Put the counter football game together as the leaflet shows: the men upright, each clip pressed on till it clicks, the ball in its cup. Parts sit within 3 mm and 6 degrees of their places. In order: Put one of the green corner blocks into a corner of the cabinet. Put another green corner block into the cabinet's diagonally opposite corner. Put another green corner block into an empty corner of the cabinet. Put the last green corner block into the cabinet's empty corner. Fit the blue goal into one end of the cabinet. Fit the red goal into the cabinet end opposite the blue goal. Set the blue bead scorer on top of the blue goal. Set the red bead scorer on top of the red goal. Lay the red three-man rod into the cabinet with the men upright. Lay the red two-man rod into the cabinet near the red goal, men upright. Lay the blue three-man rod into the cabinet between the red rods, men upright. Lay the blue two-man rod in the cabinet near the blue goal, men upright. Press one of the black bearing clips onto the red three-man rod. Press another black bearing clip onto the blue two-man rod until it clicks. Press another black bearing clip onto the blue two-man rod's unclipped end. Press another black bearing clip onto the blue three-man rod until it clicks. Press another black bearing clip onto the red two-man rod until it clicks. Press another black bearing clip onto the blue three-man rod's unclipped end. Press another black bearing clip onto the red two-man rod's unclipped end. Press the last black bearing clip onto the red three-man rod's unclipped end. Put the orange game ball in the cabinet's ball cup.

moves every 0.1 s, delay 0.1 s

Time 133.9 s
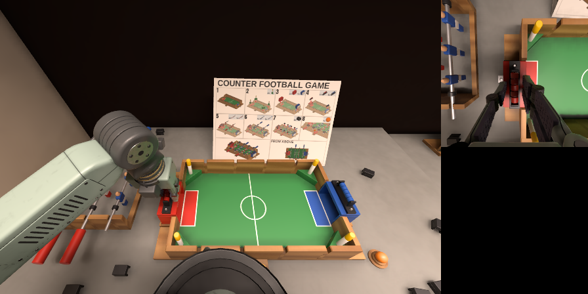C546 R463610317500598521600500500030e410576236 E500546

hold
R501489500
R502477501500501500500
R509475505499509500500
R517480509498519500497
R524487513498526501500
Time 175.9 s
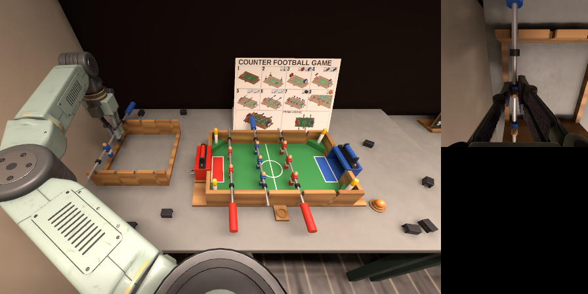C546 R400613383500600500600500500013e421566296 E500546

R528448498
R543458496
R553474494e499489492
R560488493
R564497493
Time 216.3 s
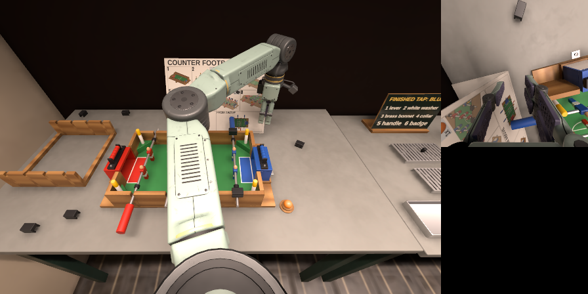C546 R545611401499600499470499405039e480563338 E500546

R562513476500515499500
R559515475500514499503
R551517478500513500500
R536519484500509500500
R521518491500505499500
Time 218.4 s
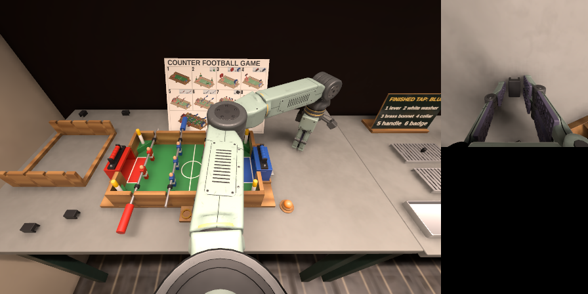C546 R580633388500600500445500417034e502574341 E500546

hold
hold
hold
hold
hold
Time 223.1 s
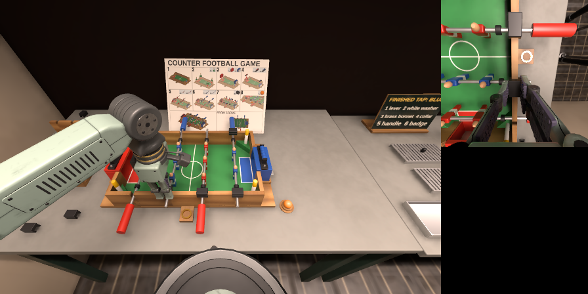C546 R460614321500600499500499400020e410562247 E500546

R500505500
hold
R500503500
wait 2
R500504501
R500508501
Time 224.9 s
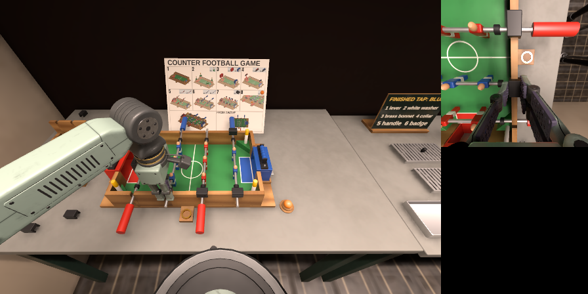C546 R460615321500600500500500400020e410563246 E500546

hold
hold
hold
hold
hold
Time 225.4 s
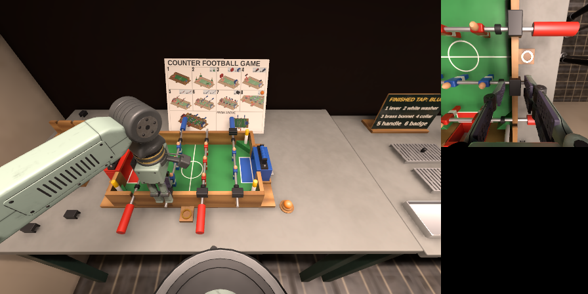C546 R460615321500600500500500400036e410563246 E500546

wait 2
R500489500
R496478498
R483478494
R467484490e503498471
R453495487e507494459
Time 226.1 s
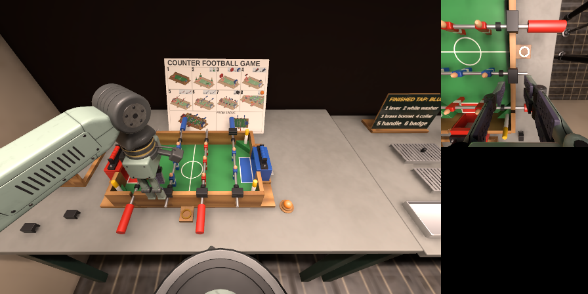C546 R455607319500600500500500400036e410561243 E500546

R444503484500499500503e509498457
R441507486
R440508489500500501504
R437509492
R437509496e502503492
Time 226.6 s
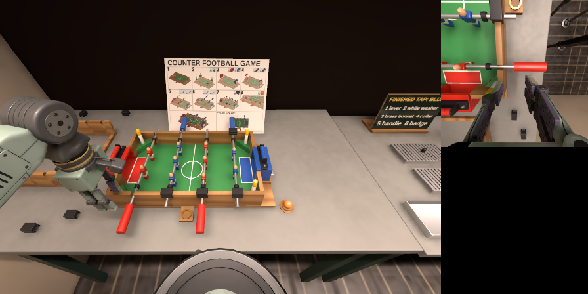C546 R424609312501600501500501400040e414563224 E500546

R438509500e500499501
R439510503e497503508
R443517505e495509511
R451524505
R469526504
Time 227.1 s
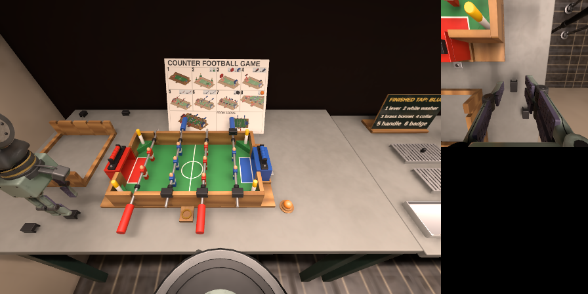C546 R392616312501600500501500400040e413567225 E500546

R487524503
R496515502500500501500
hold
hold
hold
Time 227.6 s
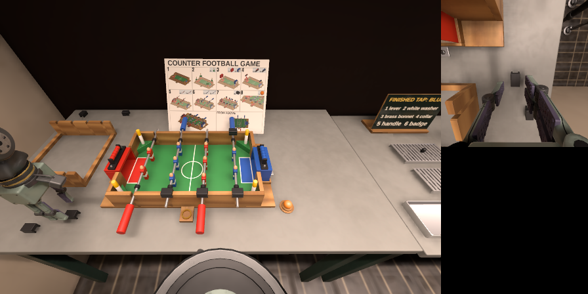C546 R386624313500600500501500400040e412571227 E500546

hold
R501510500
R501520499500501500497
R501524499
R500520499
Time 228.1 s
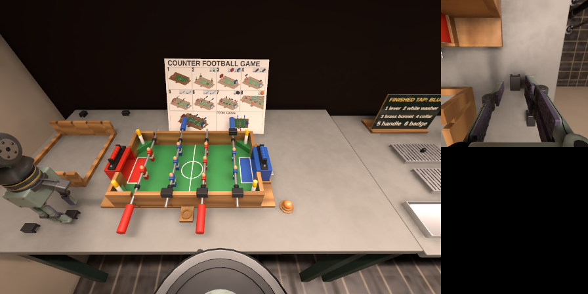C546 R386629313500600500500500400038e412573226 E500546

R500512500
hold
hold
R500499500500500500463
hold
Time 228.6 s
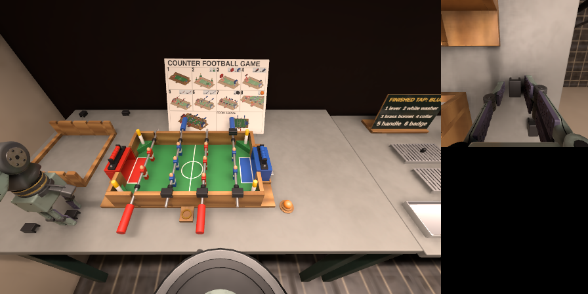C546 R387634313500600500500500400037e412576226 E500546

R500500500
hold
hold
hold
hold
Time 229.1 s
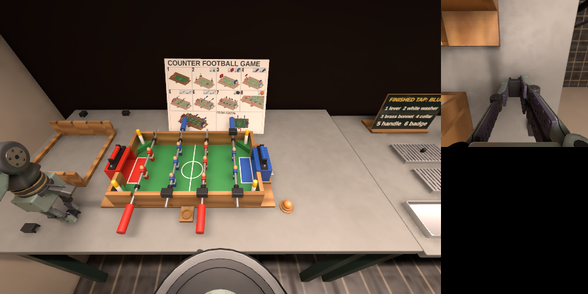C546 R387634313500600500500500400021e412576226 E500546

hold
hold
hold
R501489500
R502476500
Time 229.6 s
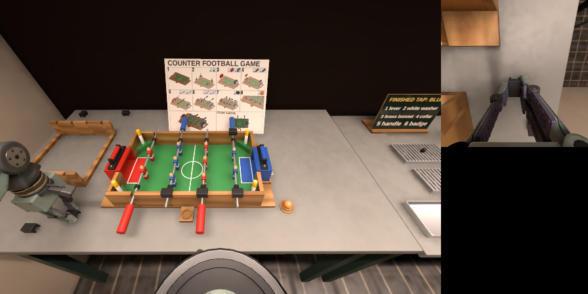C546 R387633313500600500500500400020e412576226 E500546

R505461499
R511453498
R522456497
R534466496
R546479497
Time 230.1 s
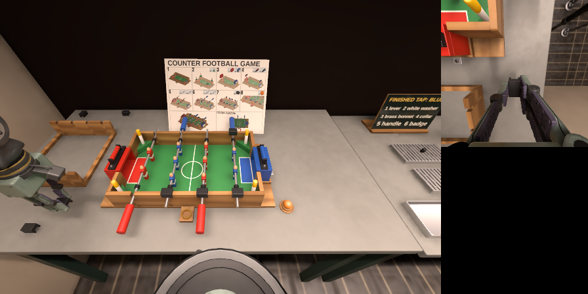C546 R394612312500600500500500400020e413566225 E500546

R553490500
R558494506
R557494513
R554497519
R548501521
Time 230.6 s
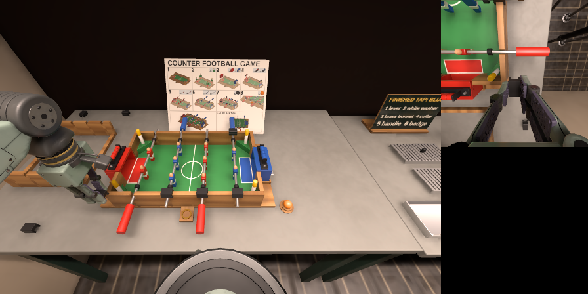C546 R423606315499600500500500400020e414560225 E500546

R533508516
R519512510
R507509504
R502503501
hold
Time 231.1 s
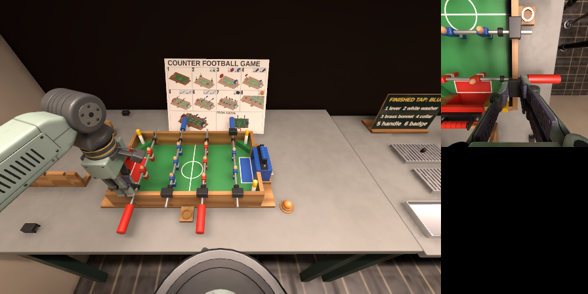C546 R435610321500600500500500400020e412559234 E500546

hold
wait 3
R500508499
R501514497
R501510500
R500502504
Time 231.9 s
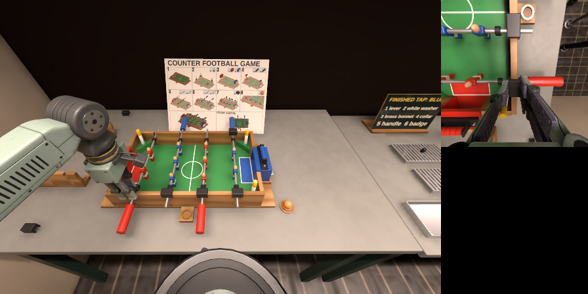C546 R435613320500600500500500400020e412560233 E500546

R500501505500499500500
R500500503
R500502501
R500505500
hold
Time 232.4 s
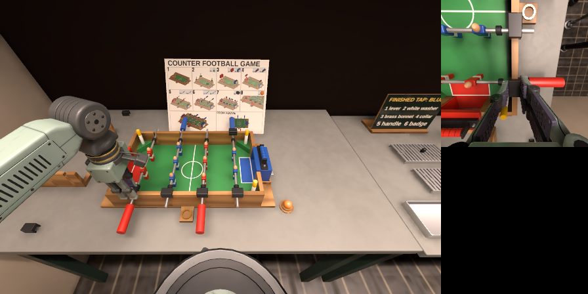C546 R435614321500600500501500400020e412560234 E500546

hold
R500500500
hold
R500501500
R500504500
R500508500
R500512500
R500515500
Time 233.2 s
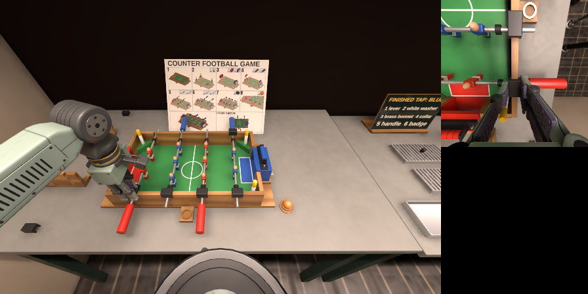C546 R435615321500600501501501400020e412561234 E500546

hold
R500515501
hold
hold
R500507501
R500500501
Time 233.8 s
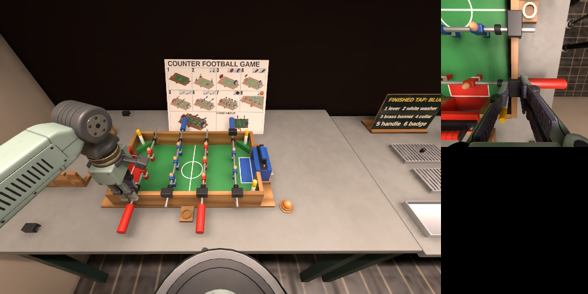C546 R435616321500600500501500400020e411562234 E500546

R500498501
hold
hold
R500498501501500500516
hold
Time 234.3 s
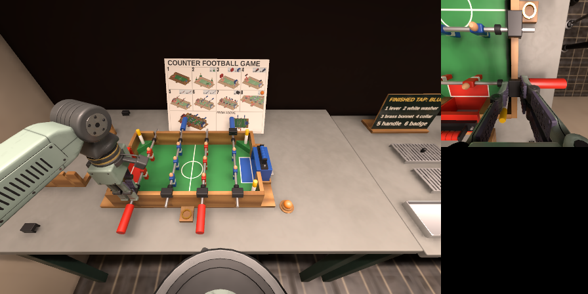C546 R435615321500600500501500400020e412561234 E500546

hold
hold
hold
hold
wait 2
R499489500
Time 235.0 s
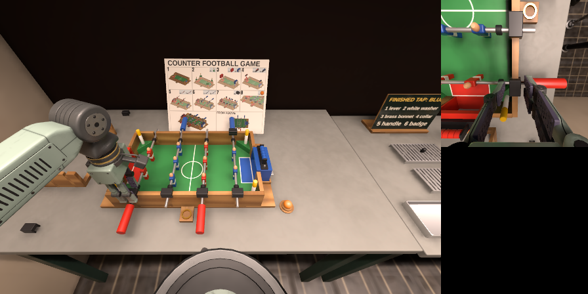C546 R435615321500600501501501400036e412561233 E500546

R496477500
R483472499500501500500
R468477498
R452486497499501500500
R442494496499502500503
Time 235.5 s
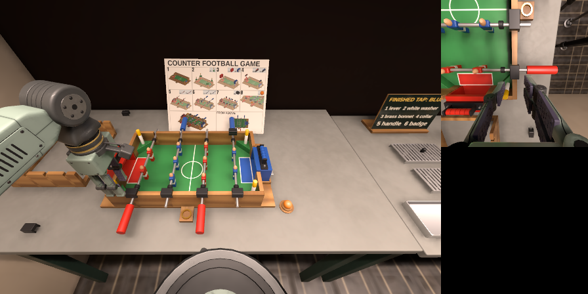C546 R428605320500600501500501400036e413558232 E500546

R439499494
R439501491500501501500e502499494
R439501488500502501500e503495494
R439500484
R439500481500501501500
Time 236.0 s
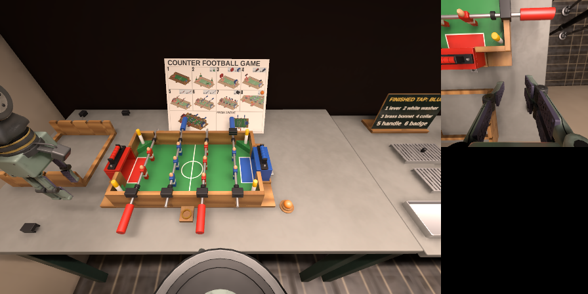C546 R396603316501600500497500400039e413559229 E500546

R442502479500501501500
R448509479500502501503
R454519480
R467534485
R479545490
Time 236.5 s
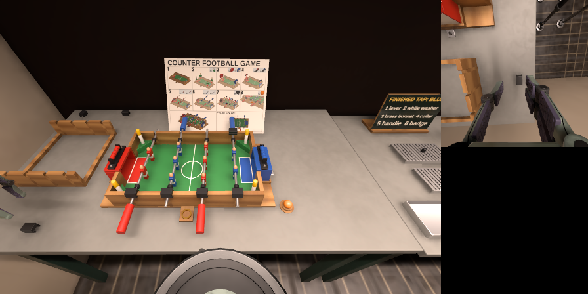C546 R367606305501600500494500400042e413562230 E500546

R490541495
R496528498
R499515500500501501500
R500505501
hold
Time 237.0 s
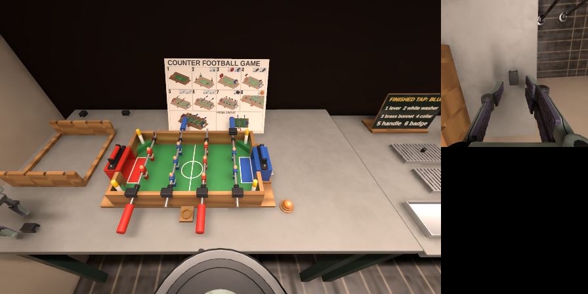C546 R361623302501600500493500400042e412571228 E500546

R501500500
R501502500500499500500
R502510501500496500500
R504518502500494500495
R504522501500495500500
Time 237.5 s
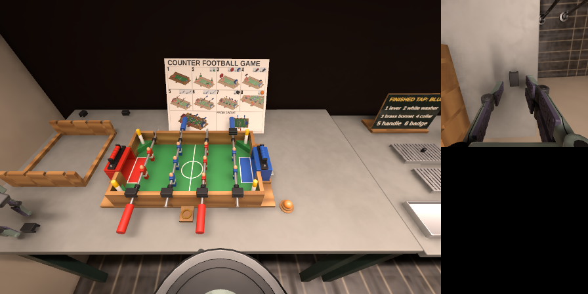C546 R361624303500600500494500400042e412572228 E500546

R501521500
R500514500
hold
hold
R500499500500500500463
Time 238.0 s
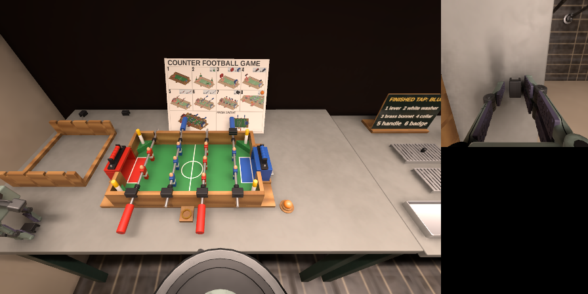C546 R362634303500600500500500400037e411576227 E500546

hold
hold
hold
hold
hold
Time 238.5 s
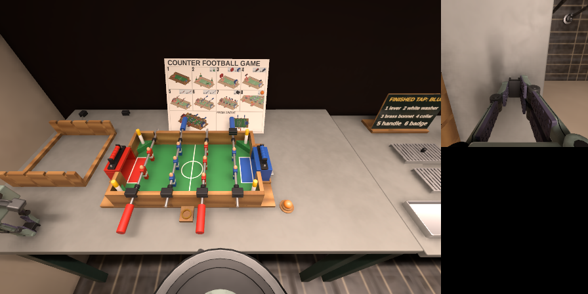C546 R362633303500600500500500400021e411575227 E500546

hold
hold
hold
hold
R501487500
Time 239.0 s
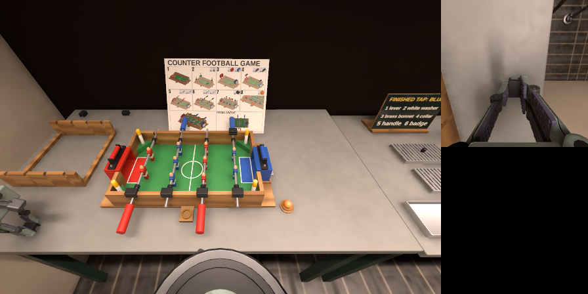C546 R362633303500600500500500400020e411575227 E500546

R502471501
R505453503
R511444506
R523445512
R536455518
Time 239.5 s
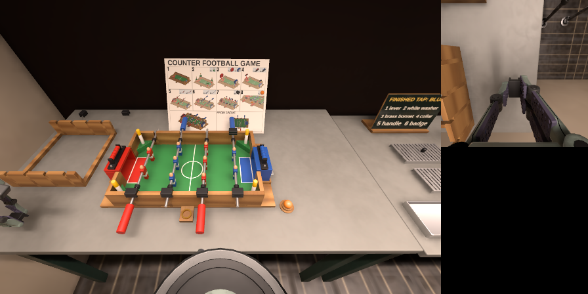C546 R365616304500600500500500400020e412566228 E500546

R547474525
R555490530
R559499534
R558500535
R556501538
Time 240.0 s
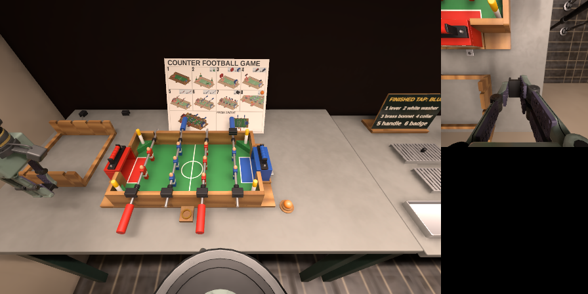C546 R390603318499600500500500400020e413558232 E500546

R556501540
R553501541
R552500543
R551501545
R550500547
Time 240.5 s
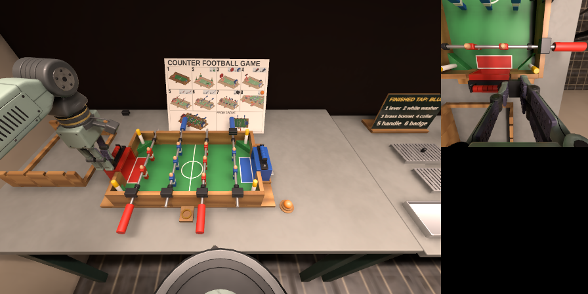C546 R419603340500600499500499400020e412555251 E500546

R546500548
R545500550
R544500552
R541501551
R538505550
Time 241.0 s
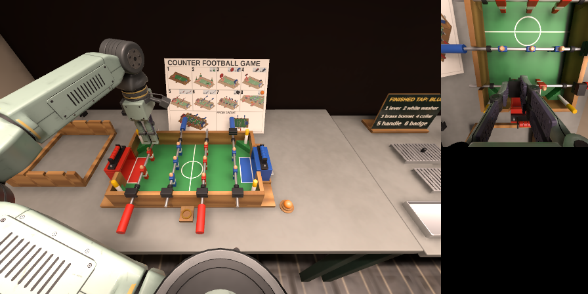C546 R445603366500600499500499400020e418552281 E500546

R534510546
R523516532
R512518517
R503513507
hold
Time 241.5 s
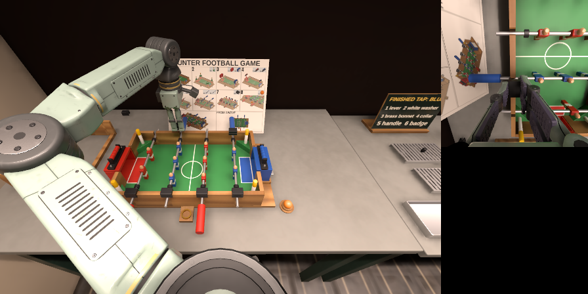C546 R460608385500600499500499400020e428555302 E500546

hold
hold
R500500500
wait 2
R500507498
R500513498
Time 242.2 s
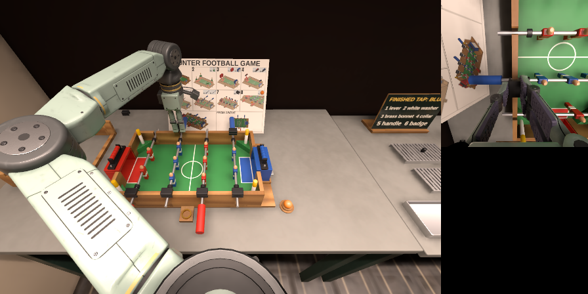C546 R460610386500600500500500400020e428556302 E500546

R499510501
R499502504
R500501504
hold
R500502501501500500500
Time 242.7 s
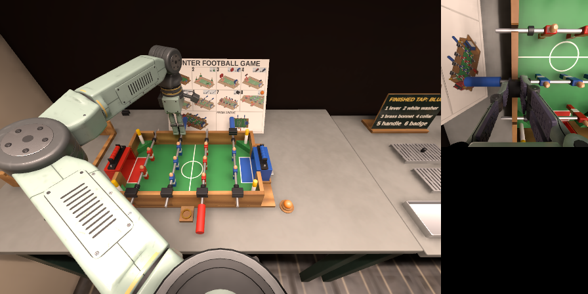C546 R460613387500600499500499400020e428558303 E500546

R500505500
R500505500
hold
R500500500
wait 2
R500504500
R500508500
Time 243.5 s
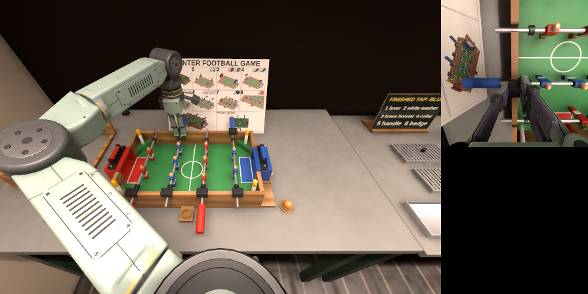C546 R460615386500600500500500400020e427558302 E500546

R500512500
R500515500
R500516500
hold
hold
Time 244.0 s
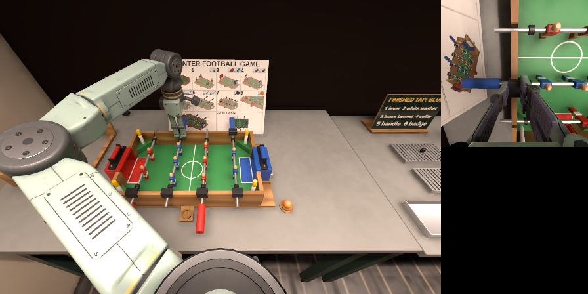C546 R460615387500600500500500400020e427559303 E500546

R499507500
R499500500
R500498500
hold
hold
